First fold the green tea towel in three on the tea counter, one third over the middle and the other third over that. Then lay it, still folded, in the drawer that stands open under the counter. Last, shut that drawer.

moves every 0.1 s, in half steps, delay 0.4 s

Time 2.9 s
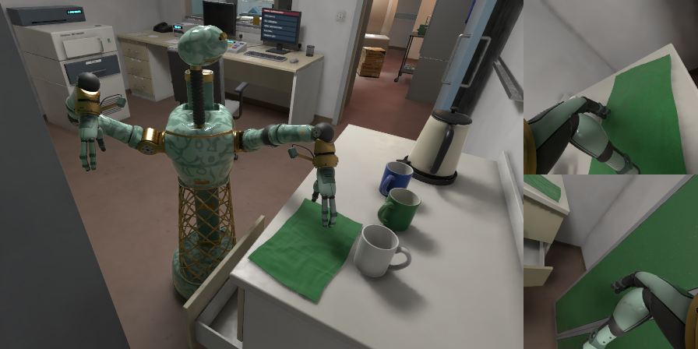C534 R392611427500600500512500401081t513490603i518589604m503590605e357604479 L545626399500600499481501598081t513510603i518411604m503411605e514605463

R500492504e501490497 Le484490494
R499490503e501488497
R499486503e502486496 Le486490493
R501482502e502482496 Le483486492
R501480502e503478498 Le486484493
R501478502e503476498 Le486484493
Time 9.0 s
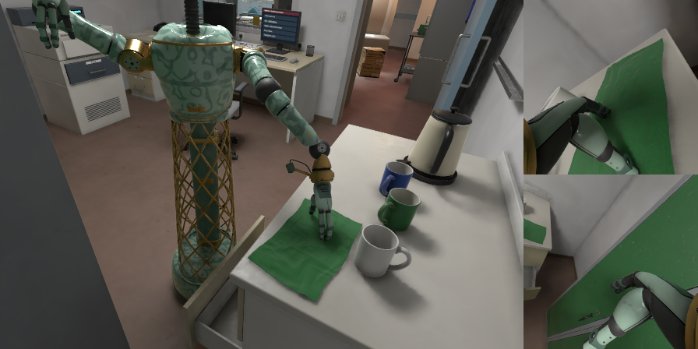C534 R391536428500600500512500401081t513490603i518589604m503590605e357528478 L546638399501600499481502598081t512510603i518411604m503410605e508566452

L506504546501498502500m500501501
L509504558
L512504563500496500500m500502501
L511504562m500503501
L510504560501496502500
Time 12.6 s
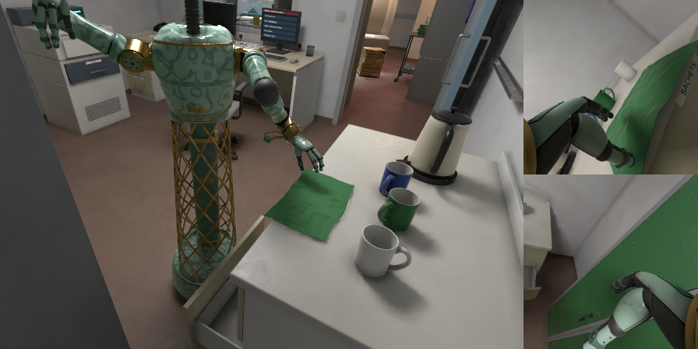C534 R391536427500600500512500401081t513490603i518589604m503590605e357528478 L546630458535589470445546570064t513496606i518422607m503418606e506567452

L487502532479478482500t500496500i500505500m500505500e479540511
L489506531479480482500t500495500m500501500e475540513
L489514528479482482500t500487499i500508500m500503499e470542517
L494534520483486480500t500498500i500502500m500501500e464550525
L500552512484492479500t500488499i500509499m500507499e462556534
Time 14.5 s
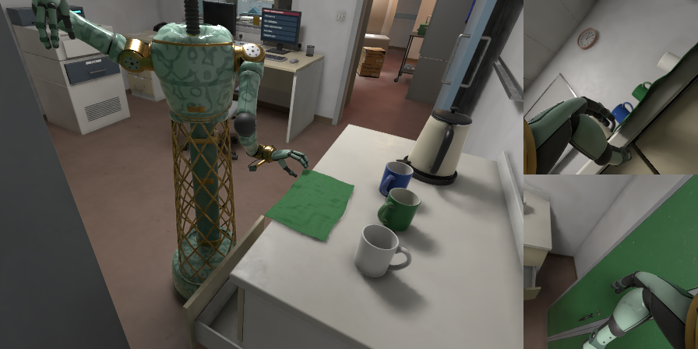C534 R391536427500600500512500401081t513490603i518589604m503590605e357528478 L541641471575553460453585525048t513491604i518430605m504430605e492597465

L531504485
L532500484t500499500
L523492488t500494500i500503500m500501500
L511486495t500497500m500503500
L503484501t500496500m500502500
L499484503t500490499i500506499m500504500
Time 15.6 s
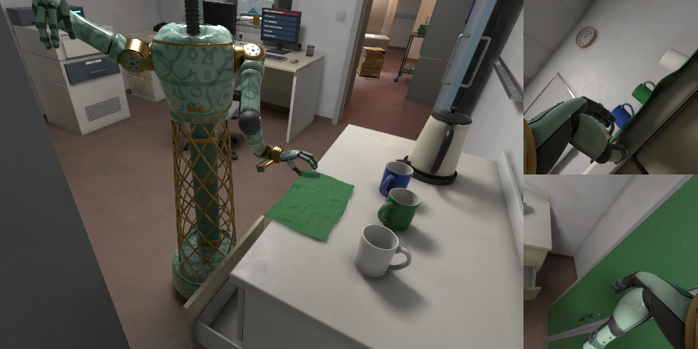C534 R391536427500600500512500401081t513490603i518589604m503590605e357528478 L548638467574553460453585525039t513485604i518434605m504433605e496594462

L498504504t500493500i500508500m500507500
L496504505t500491500i500505500
L496504505t500497500i500505500
L498504504t500498500i500505500m500504500
L498504504t499498500i500505500m500504500
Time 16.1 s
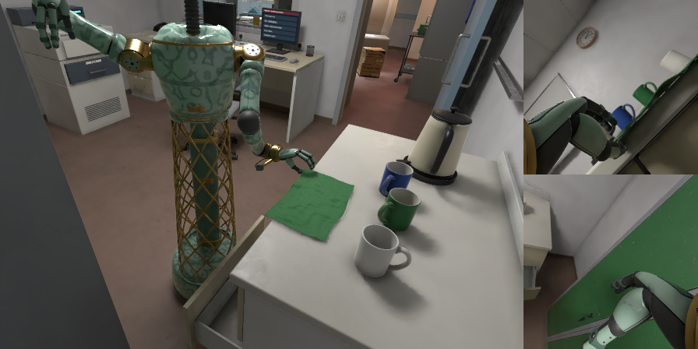C534 R391536427500600500512500401081t513490603i518589604m503590605e357528478 L547638467574553460453585525026t513480604i518442605m504442605e495594462

Li500505500m500504500
Lt500497500i500505500m500504500
Lt500497500i500505500m500504500
Lt500496500i500506499m500504500
Li500506499m500504500
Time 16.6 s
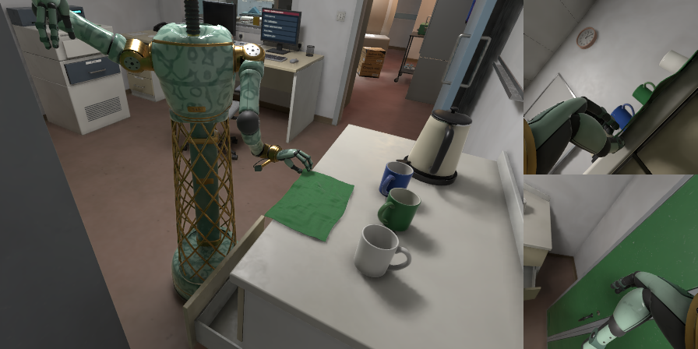C534 R391536427500600500512500401081t513490603i518589604m503590605e357528478 L546639468575553460453585525012t513474604i518450605m504448605e495595463

Lt500496500i500505499m500505500
Lt500496500i500504499m500505500
Lt500495500m500505500
Lt500494500m500505500
Lt500493500
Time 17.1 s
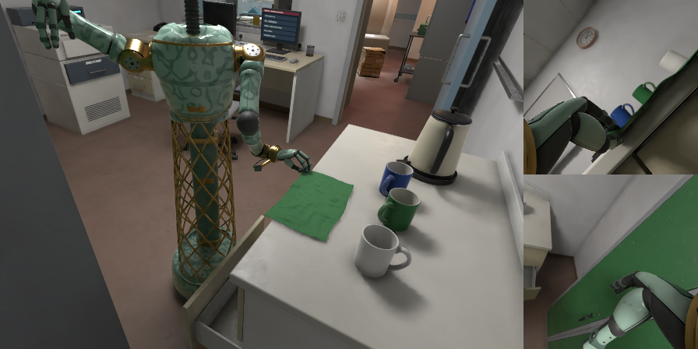C534 R391536427500600500512500401081t513490603i518589604m503590605e357528478 L546639468574553460453585525001t513469604i518457605m504454605e495595463

Lt501490497i499507497m500503498
Lt502481493i498512495m500506497
L501500502502500499500t503473489i497517492m501510495
L501498502507500496500
L502494499513500491500
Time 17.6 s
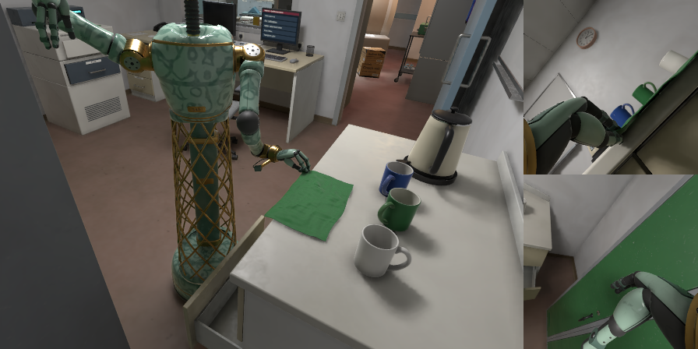C534 R391536427500600500512500401081t513490603i518589604m503590605e357528478 L546639468574553460453585525000t512468606i518458605m504459606e495595463

L502490496523500488500
L504488495528500484500
L504486495530500483500m501505497
L501486494530500483500
L501488494531500482500
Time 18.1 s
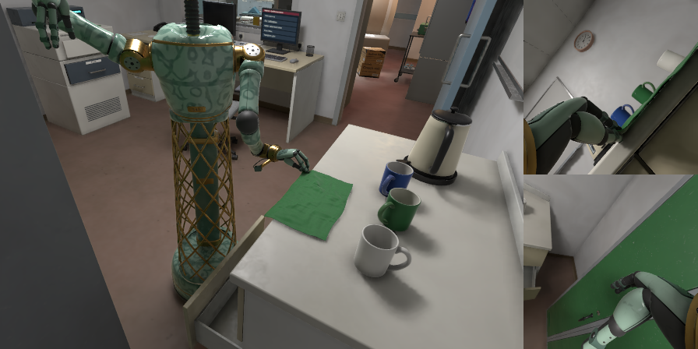C534 R391536427500600500512500401081t513490603i518589604m503590605e357528478 L546638468577553464457585532000t513467606i519458605m503464604e494593462

L504488491531500482500
L505490485530500483500
L505492482530500483500
L505494478530500483500
L505494475530500483500
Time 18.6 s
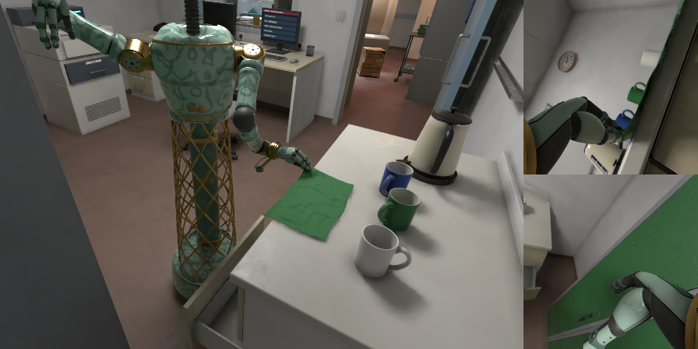C534 R391536427500600500512500401081t513490603i518589604m503590605e357528478 L546634466585548478469578554000t514466606i519458606m506463605e491590460

L505494475531500485500e498478489
L504494476531500485500e504476488
L504494476531502482500e504480491
L504496476531502482500e506480491
L502498473530500483500e503478491
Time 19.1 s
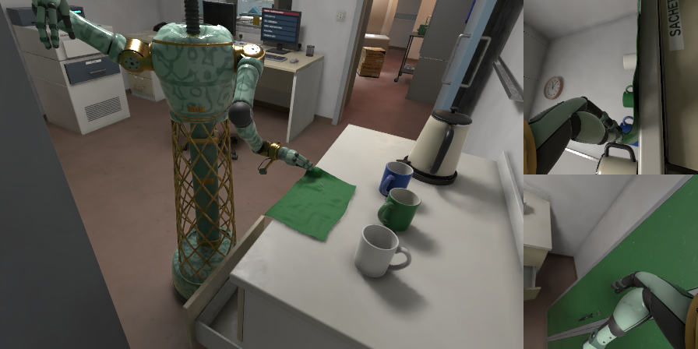C534 R391536427500600500512500401081t513490603i518589604m503590605e357528478 L548631461592539491481563575000t514466606i519458606m506463605e489586457

L498498471530500483500e499480491
L494498468531500485500e500480493
L492498469532500484500e505480492
L492500469531500482500e508484495
L492500469530500483500e504486495
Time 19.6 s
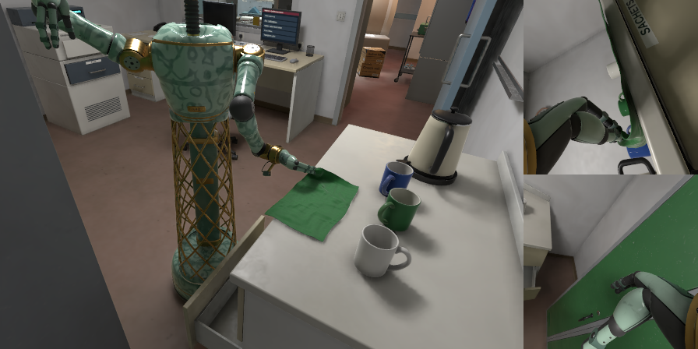C534 R391536427500600500512500401081t513490603i518589604m503590605e357528478 L548630453597525500489540591000t514466606i519458606m506463605e490580455

L487500468530500483500e495486496
L478498466531502482500e493488497
L468498466532502484500e498486497
L462500470531500485500e496492498
L452502481530500483500e496500500
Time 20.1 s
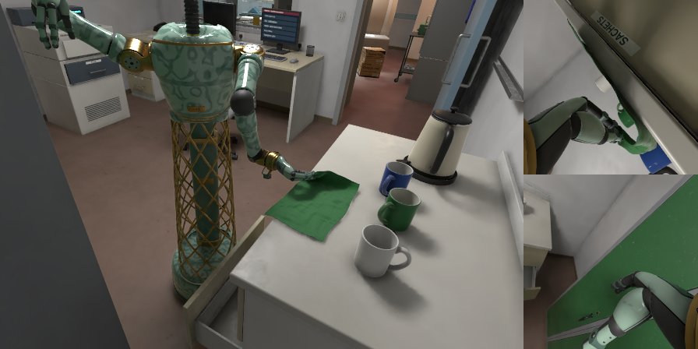C534 R391536427500600500512500401081t513490603i518589604m503590605e357528478 L546629444600508506493513599000t515466606i519458606m505464604e491575453

L446506487530500483500e492508503
L450512492528500484500e484514505
L456514495523502488500e485518507
L468514494518502491500e493518507
L481512496513500494500e496516505
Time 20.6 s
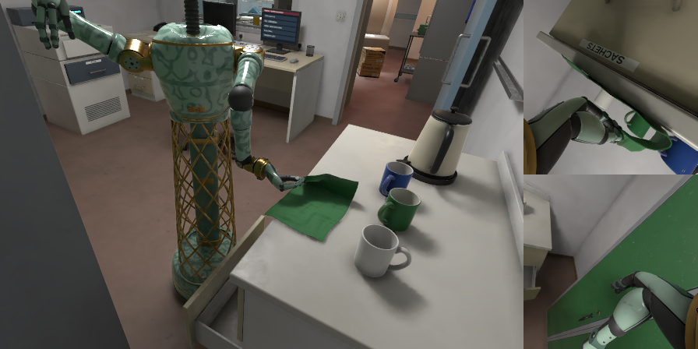C534 R391536427500600500512500401081t513490603i518589604m503590605e357528478 L536628435599490505493484598000t515466606i519458606m505464604e489573452

L493506500507500496500
hold
hold
hold
hold
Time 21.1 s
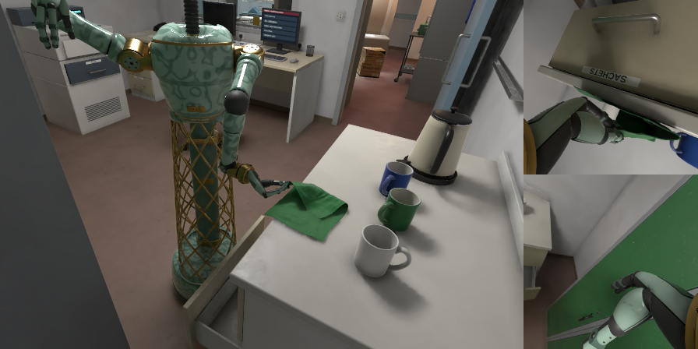C534 R391536427500600500512500401081t513490603i518589604m503590605e357528478 L525631432598478502491465593000t515466606i519458606m505464604e486577454

hold
hold
hold
hold
hold
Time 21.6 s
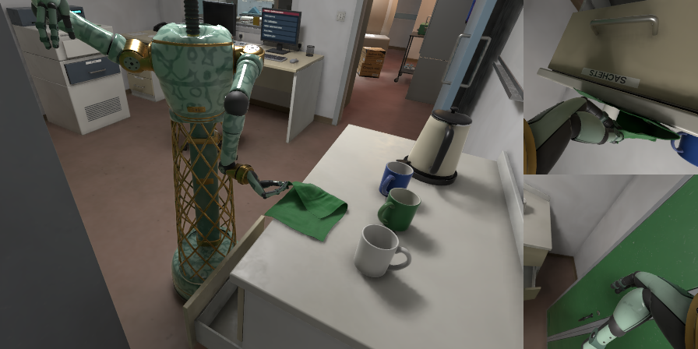C534 R391536427500600500512500401081t513490603i518589604m503590605e357528478 L525631432597477501491464593000t515466606i519458606m505465604e486577454

hold
hold
L512500500
L519500497
L521500496
L521500496
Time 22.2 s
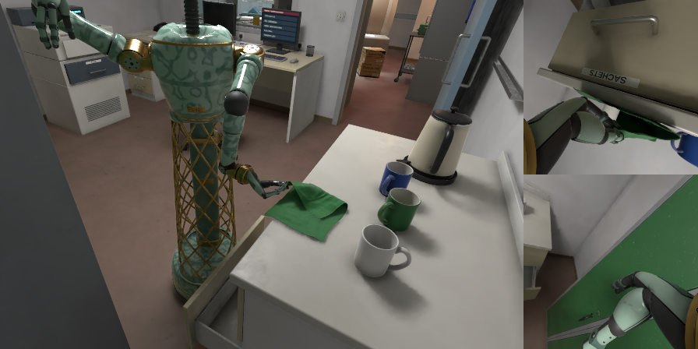C534 R391536427500600500512500401081t513490603i518589604m503590605e357528478 L525631432597477501491464593000t515466606i519458606m505465604e486577454

L513500499
hold
hold
hold
hold
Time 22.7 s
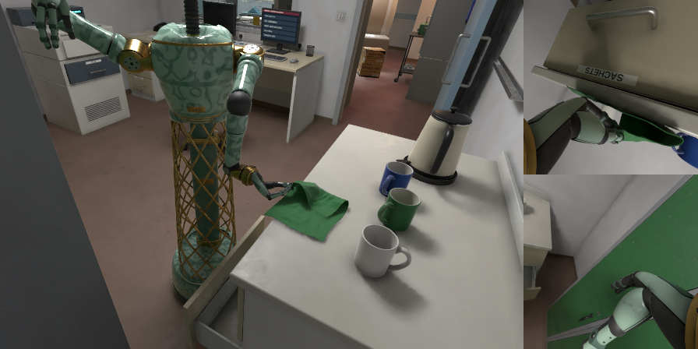C534 R391536427500600500512500401081t513490603i518589604m503590605e357528478 L529631431597477501490464593000t515466606i519458606m505465604e488577454

hold
L502498503
hold
hold
hold
L501500502t500477490i497516493m499503498
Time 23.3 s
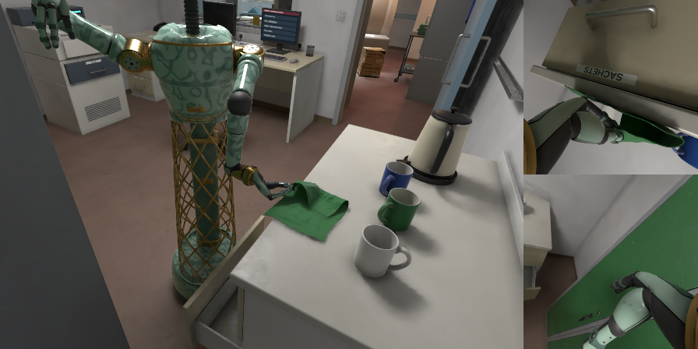C534 R391536427500600500512500401081t513490603i518589604m503590605e357528478 L529631431597477501491464593000t515466606i519458606m505465604e489577454

L502502499t499485494i498509496m499499499
L502502496t498501498i499496499m498488502
Lt498499499i499498500m499491502
L502500499t498508499i499487500m499485502
L503500498t499503499i500494499
L503502498t500509499i500491499m500489500
L502502499t500503500i500498500m500496501
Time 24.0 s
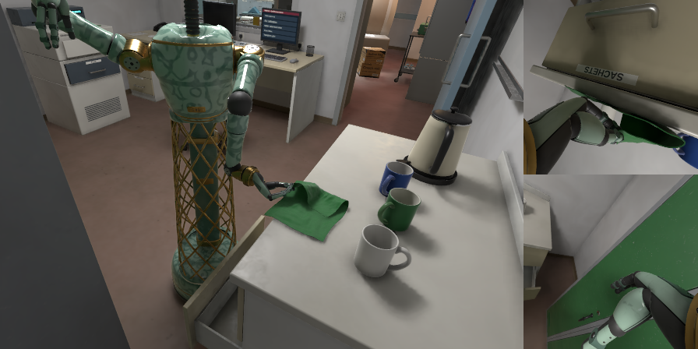C534 R391536427500600500512500401081t513490603i518589604m503590605e357528478 L529631430597477501490465593000t514467605i518456606m504460604e489577454

L501500497t500506500i500495500m500495500
L501500497t500505500m500496500
L497500492t500504500i500497500m500497500
L492502488t500503500i500498500m500498500
L488502484
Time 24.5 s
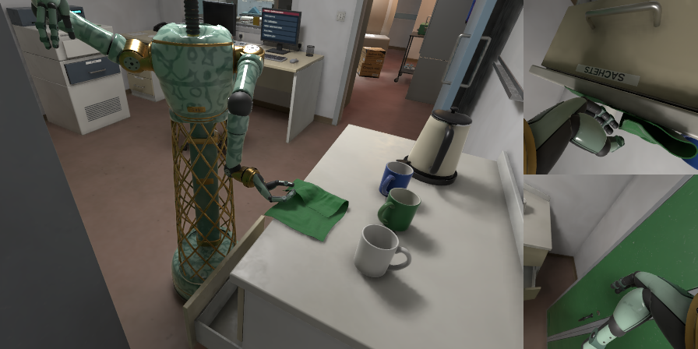C534 R391536427500600500512500401081t513490603i518589604m503590605e357528478 L529632429597477501490465593015t513474604i518446605m503446605e489577454

L486500483t500502500i500498500m500498500
L488500484m500499500
L490502488
L496500493
L500500500
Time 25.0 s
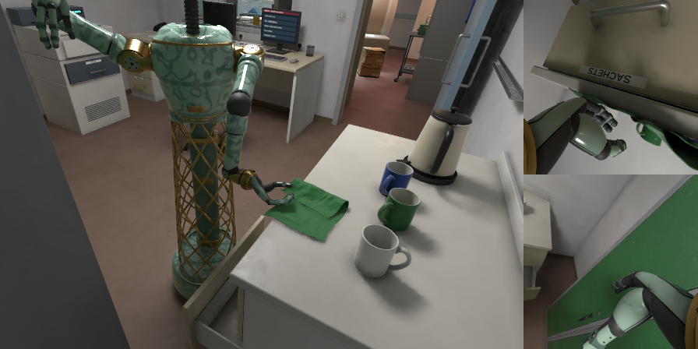C534 R391536427500600500512500401081t513490603i518589604m503590605e357528478 L527632425597477501490465593024t512479604i518443605m503443605e488578454

hold
hold
L489494505495500503500t500501500i500499500m500499500e502498499
L475490509488500508500t500503500i500497500m500496500e503492498
L461486513479500511500
L452484514474500514500t500504500i500497500m500497500
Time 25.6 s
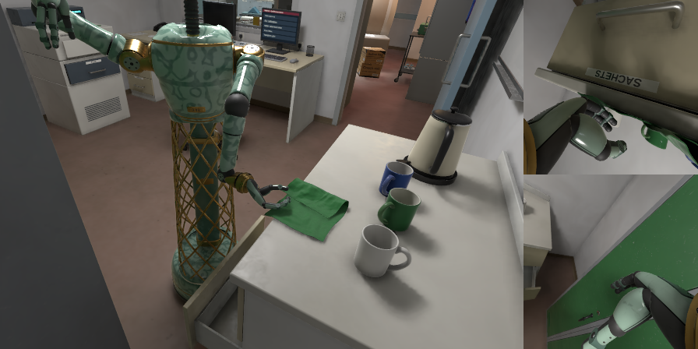C534 R391536427500600500512500401081t513490603i518589604m503590605e357528478 L525632422597477501490465593026t512480604i518441605m503442605e487579455

L462488510472500516500m500498500
L478496502469498515500i500498500m500498500
L491502496468500516500
L498504497469500518500t501502500i500498500
L501506497470500517500m500499500
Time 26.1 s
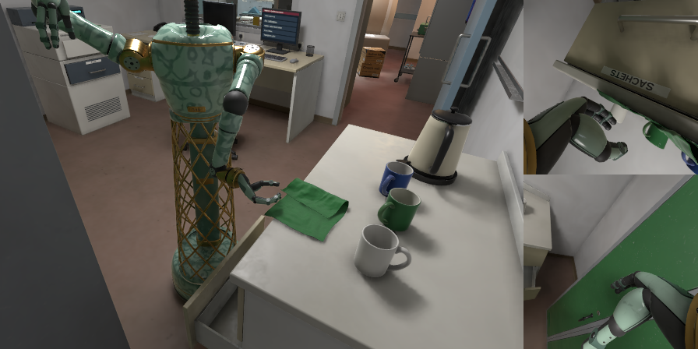C534 R391536427500600500512500401081t513490603i518589604m503590605e357528479 L516630424599486504493477597032t512483604i518438605m503438605e485576454

L501506494470500517500m500499500
L500506496469500518500i500499500m500499500
L500506496469500518500t500502500i500499500m500498500
L501506494469500515500m500499500
L500506496469500515500i500498500m500499500
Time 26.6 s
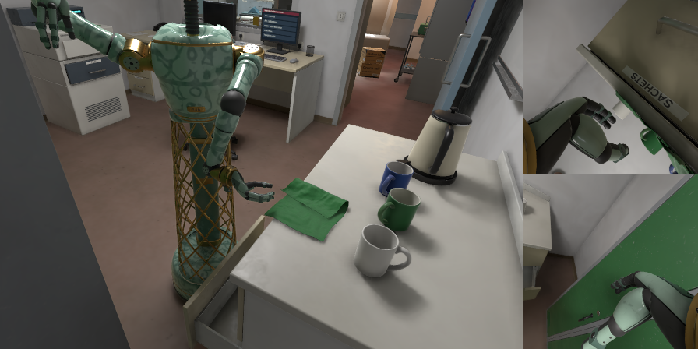C534 R391536427500600500512500401081t513490603i518589604m503590605e357528478 L513631423600503506494506600037t513486604i518436605m503436605e484577455

L500506496470502517500m500499500
L502506496469502518500t500501500m500498500
L501508497469500518500
L500508496470500517500t500502500i500499500
L501506497470500517500
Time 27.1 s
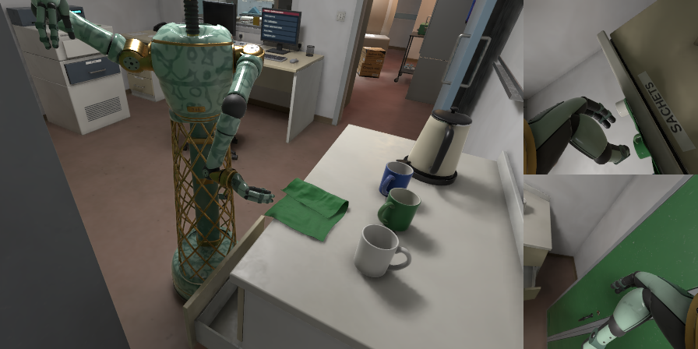C534 R391536427500600500512500401081t513490603i518589604m503590605e357528478 L512633421598520502491534594041t513487604i518434605m503434605e485580455

L501506497469500518500t500502500i500498500m500499500
L501506497469500518500
L501506497470500517500t500502500i500498500m500498500
L502506496470500517500
L502508496469500518500
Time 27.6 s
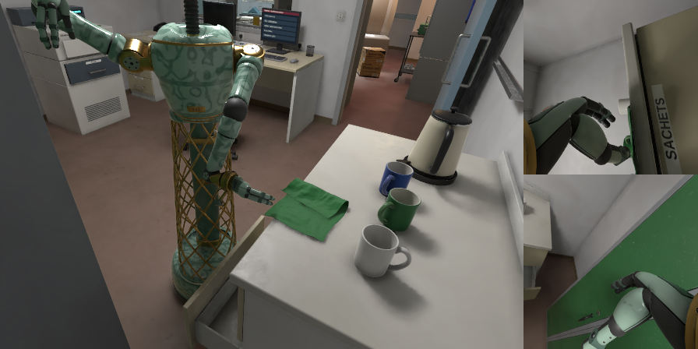C534 R391536427500600500512500401081t513490603i518589604m503590605e357528478 L512636419593536494483558580044t513489604i518433605m503432605e485583457

L501508497468502516500i500499500m500499500
L501506497469502515500t500501500i500498500m500499500
L501506497470500517500m500499500
L501508497470500517500t500502500m500498500
L501508497470500517500
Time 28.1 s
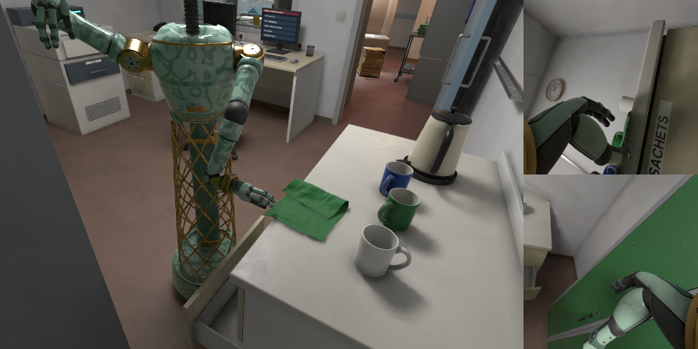C534 R391536427500600500512500401081t513490603i518589604m503590605e357528478 L511638416585548480471577557048t512491604i518430605m503430605e486588459

L502506499470500517500i500499500
L500504500477500512500
L501504502485500510500
hold
hold
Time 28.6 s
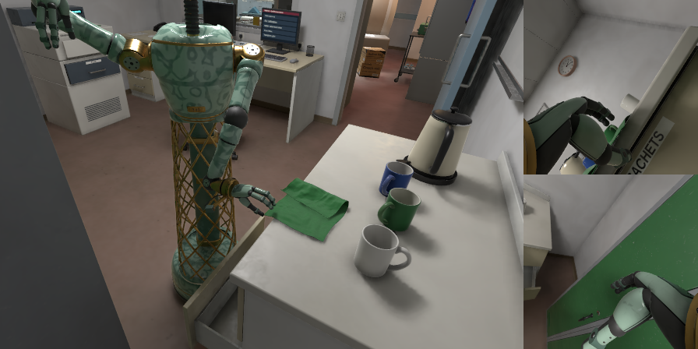C534 R391536427500600500512500401081t513490603i518589604m503590605e357528478 L510641414578552466460584536051t512492604i518429605m503429605e485592462

hold
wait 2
L502496503
hold
hold
L515500498t500501500
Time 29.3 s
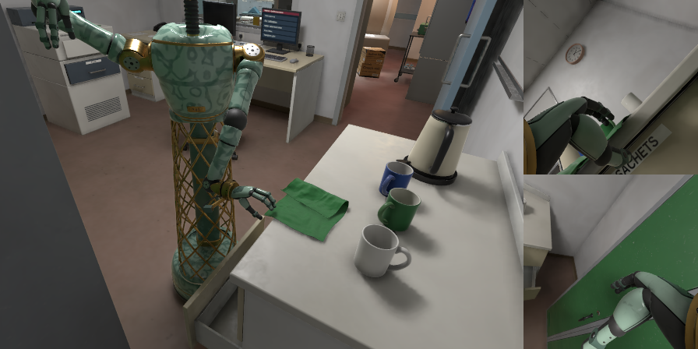C534 R391536427500600500512500401081t513490603i518589604m503590605e357528478 L510642413575553460453585525052t512493604i518428605m503428605e485594463

L527500490m500499500
L533500488
L533500488t500499500i500501500m501500500
L523492492t501493500i500504500m500502500
L511482498t500496500m500503500
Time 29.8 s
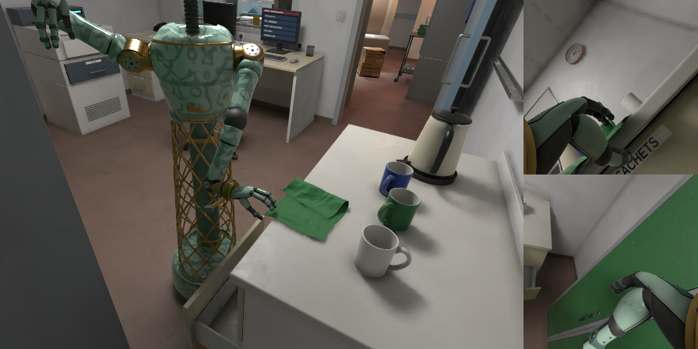C534 R391536427500600500512500401081t513490603i518589604m503590605e357528478 L512642412575553460454585525053t512493604i518428605m503428605e486594463

L502480503498500501500t500499500i500501500m500502500
L499480506t500495500i500504500m500502500
L497484507t500497500m500503500
L495490508t500492500i500509500m500509500
L497496507t500496500i500505500m500511500
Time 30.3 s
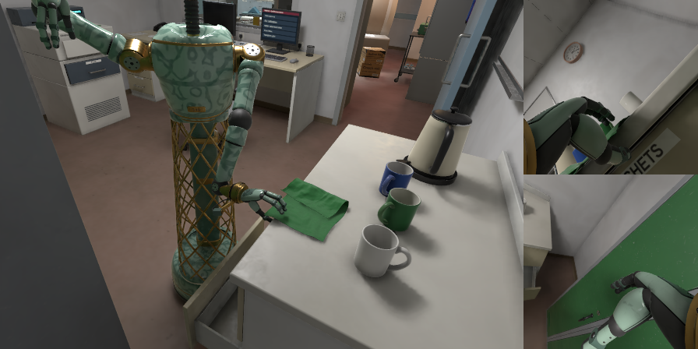C534 R392536427500600500512500401081t513490603i518589604m503590605e357528478 L518640409575553460453585526047t513489604i518431605m503429605e489592462

L497500507t500493500i500508500m500508500
L497502507t500492500i500504500m500505500
L497502507i500508500m500505500
L497502507t500491500i500504500m500505500
L497504507t500496500i500504500m500505500
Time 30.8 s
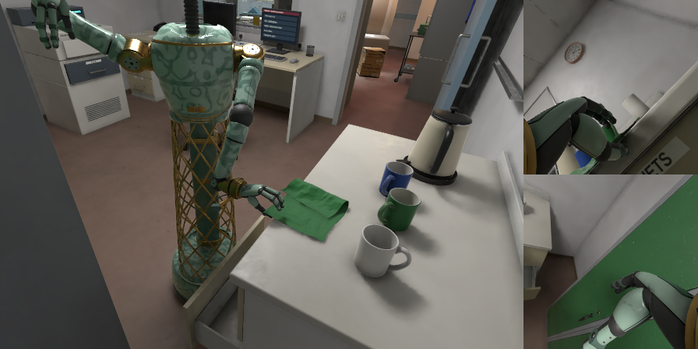C534 R391536427500600500512500401081t513490603i518589604m503590605e357528478 L516637410574553459453585525033t513484604i518438605m503438605e490588459

L499502506t500497500i500505500m500505500
L499502506t500496500m500505500
Li500505500m500505500
Lt500495500i500505500m500506500
Lt500495500i500505500m500506500
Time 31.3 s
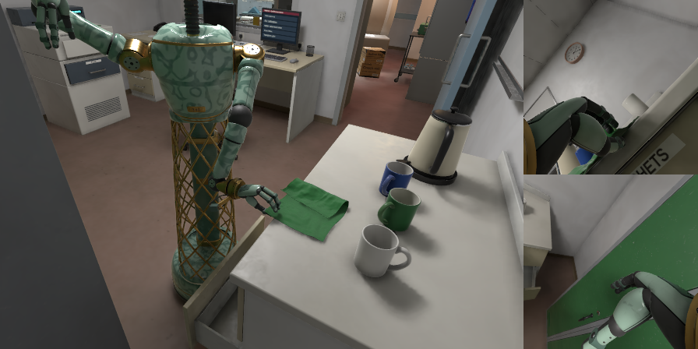C534 R391536427500600500512500401081t513490603i518589604m503590605e357528478 L515638411574553460453585525014t513473605i518447605m503447605e488590460

Lt500495500i500505500m500506500
Lt500495500i500505500m500506500
Lt500495500i500506499m500506499
Lt500493499i500507498m500505499
Lt500492499i499504499m500503499
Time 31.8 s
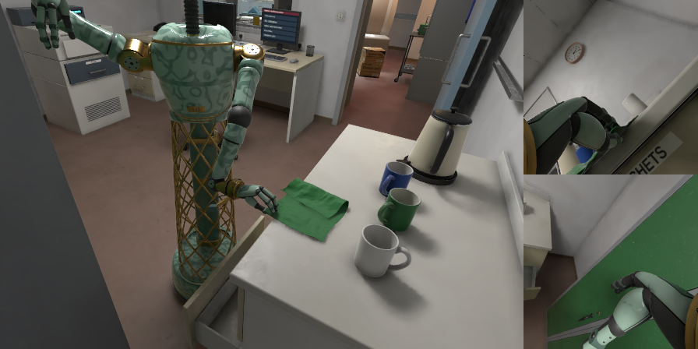C534 R391536427500600500512500401081t513490603i518589604m503590605e357528478 L514639411574553459453585525002t513468605i518453605m503454606e488590460

Lt500486495i498509496m501505497
L502494503494500502500t501478491i498515494m501508496
L505490504487500506500t502474489i498519492m501510495
L508488505479500511500
L510484505472500516500
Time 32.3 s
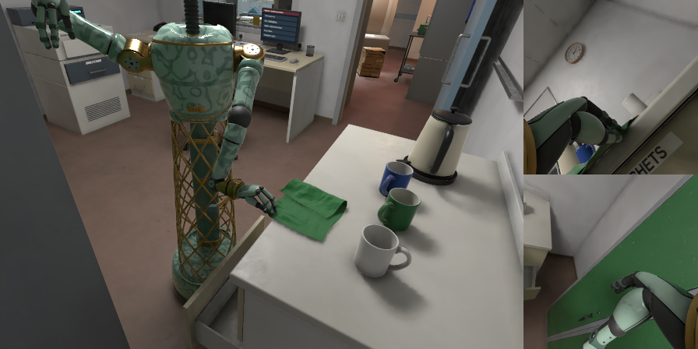C534 R391536427500600500512500401081t513490603i518589604m503590605e357528478 L514639411574553459453585525000t513467606i519456606m503459606e488590460

L510482505470500517500
L510482505470500517500
L510482505469500518500
L513482506468500516500
L517486508469500515500
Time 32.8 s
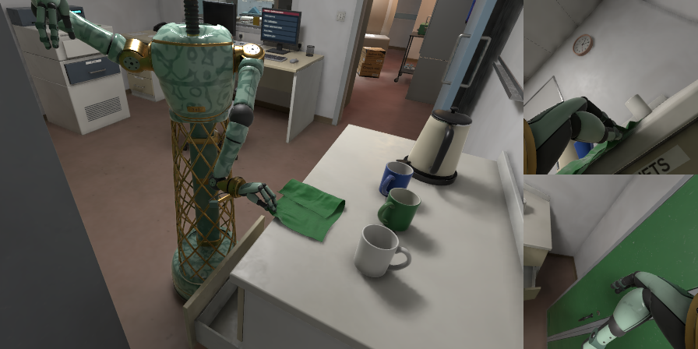C534 R391536427500600500512500401081t513490603i518589604m503590605e357528478 L515636411570552451447584512000t515464606i517456606m504464604e490588458

L521488510470500517500
L525492510469500518500
L528492511468500516500
L529492512468500516500e515494498
L529494512469500518500m500501499e509490496
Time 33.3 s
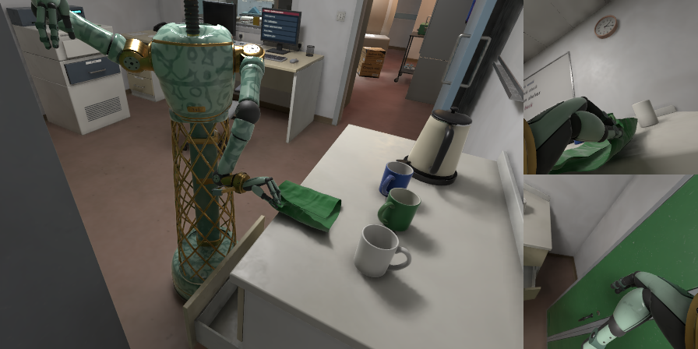C534 R391536427500600500512500401081t513490603i518589604m503590605e357528479 L518632411562546437434574489000t517462605i517455606m504467603e495584456

L529494512469500518500e511490498
L527494513469500518500e514494500
L528496518470498517500
L530496521470500517500
L531498523469500518500
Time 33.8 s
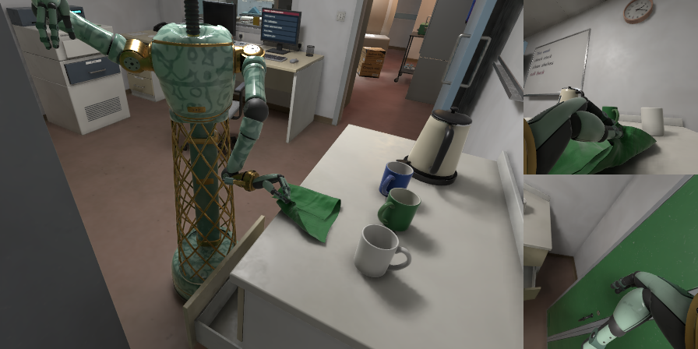C534 R391536427500600500512500401081t513490603i518589604m503590605e357528478 L525629413555535424423556469000t517462605i517455606m504468602e500581455

L531498523469498518500
L528500522469500518500
L528500522469500518500
L528498529470500519500
L527498535470500519500
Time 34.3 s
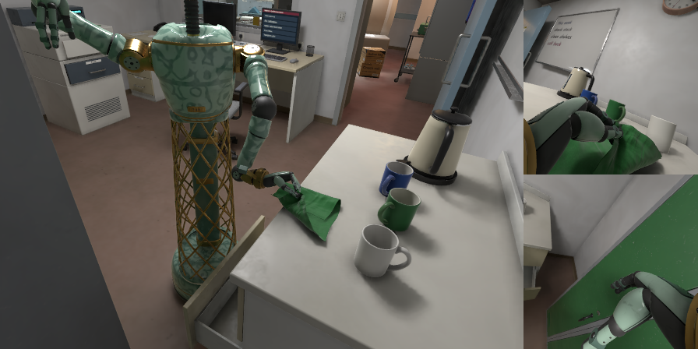C534 R391536427500600500512500401081t513490603i518589604m503590605e357528479 L533628417551519416416532456000t517462605i518456606m504467602e507580456

L523500540469500518500e519500507
L517500546469500518500e509500504
L506500551470500517500e500502500
L494504554470500517500e492506498
L487510554470500517500e486514500
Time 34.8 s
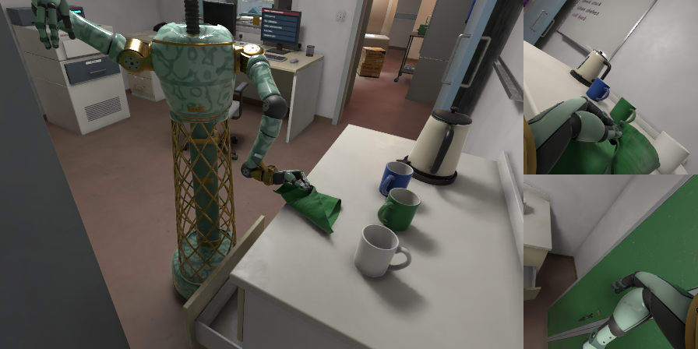C534 R391536427500600500512500401081t513490603i518589604m503590605e357528479 L541627425549500413413500451000t516463605i518456606m504467603e515580459

L486514549472498516500e485520502
L490514537477498512500e489518505
L496512524482500509500e491514504
L499508513
hold
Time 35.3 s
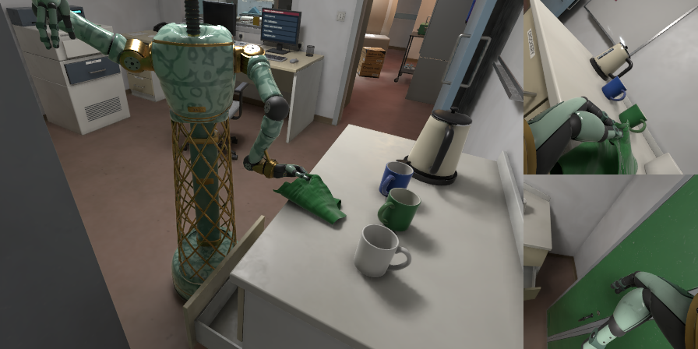C534 R391536427500600500512500401081t513490603i518589604m503590605e357528478 L540628439550483415415473455000t516463605i518456606m504467603e514582459

hold
hold
hold
L503502501
hold
L501502502
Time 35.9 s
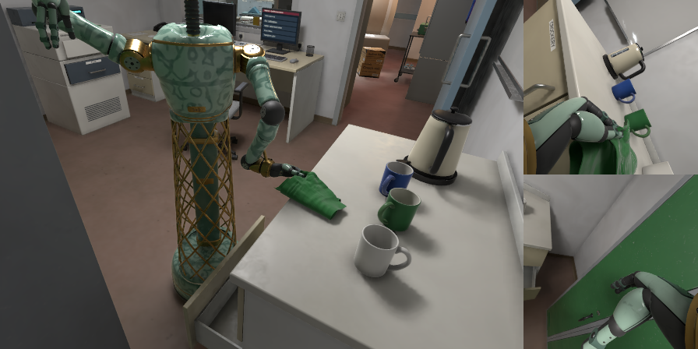C534 R391536427500600500512500401081t513490603i518589604m503590605e357528478 L539630444551477417416465458000t516463605i518456606m504467603e512585460

hold
hold
L501500502498500501500
hold
hold
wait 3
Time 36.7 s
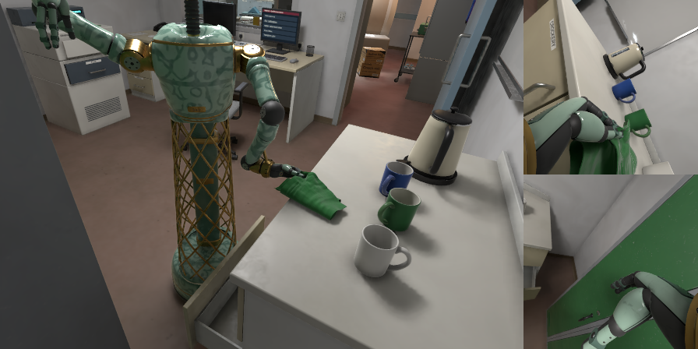C534 R391536427500600500512500401081t513490603i518589604m503590605e357528478 L539630443552477417417464458000t516463605i518456606m504467603e512585460

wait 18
L496500505
L491500508t499477490e488500496
L494500509t498484493i499513494m499499500e485498495
L502502506t497494497i500506497m500495501e491498496
L506502506t496507499i500495499m499488502e492498495
L505500504t497504499i499499499m500490502e492498495
L505502504t496513499i498493499m499482502e491496496
L507502503t497508500i498498499m500488502e491498496
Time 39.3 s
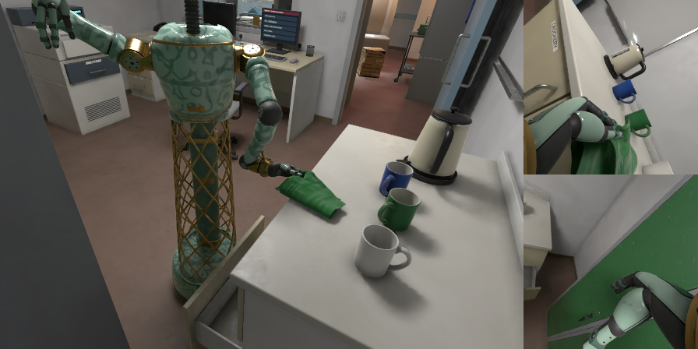C534 R391536427500600500512500401081t513490603i518589604m503590605e357528478 L538630444552477417417464458000t516463605i519456606m504466603e510585459

L506500506t499509500i498494499m500487500e493498497
L505502504m500496500e493498497
L505502504t501505501i500496500m500497500e491498496
L506500506e491498496
L508502512e494500499
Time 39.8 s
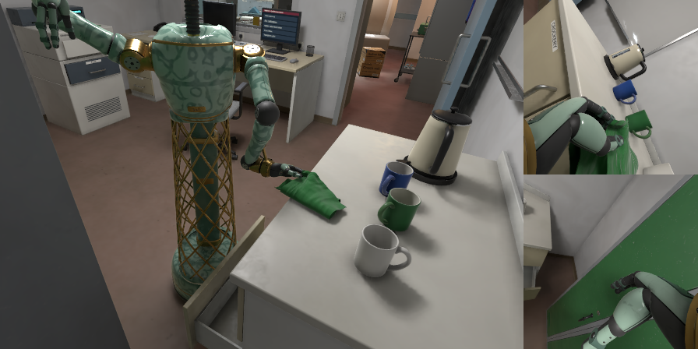C534 R391536427500600500512500401081t513490603i518589604m503590605e357528478 L539630445552477417417464458013t512472604i518448606m503447605e508585458

L507502519t500502500i499500500m500499500e496502500
L511502524e497504502
L512502526i499499499m500499500e497504502
L509502525m500499500e497506502
L508502521e496504500
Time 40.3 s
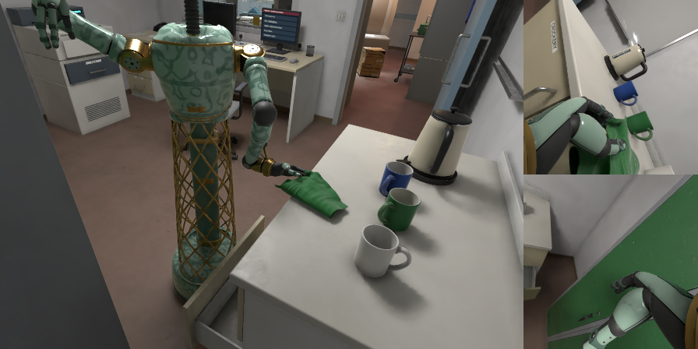C534 R391536427500600500512500401081t513490603i518589604m503590605e357528478 L541631447551477417417464458024t513478605i518442606m504443605e506585458

L506502513
Li500502500
L501500502
hold
hold
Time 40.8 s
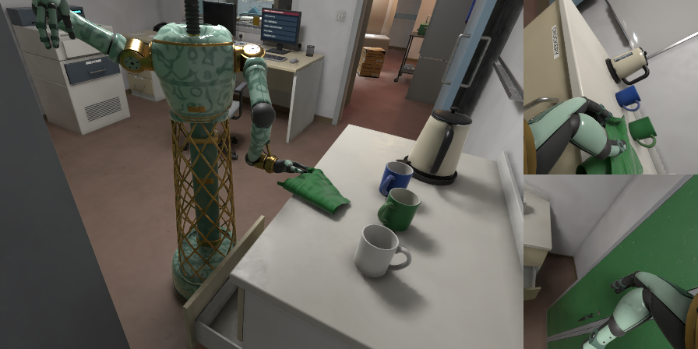C534 R391536427500600500512500401081t513490603i518589604m503590605e357528478 L543631452551477417417464458026t513479605i518440605m504441605e505586459

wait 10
L491496513506500498500t500502500i499500500m500499500e485498495
L479492523513500494500t500504500i499498500m500496500e468500494
L470486531520502490500e455502496
L464484537526502486500t500503500i500498500e447504498
L471490526529502482500t500502500i500498499m500498500e451506501
L482498509528504480500t500503500i500498499m500498500e460506504
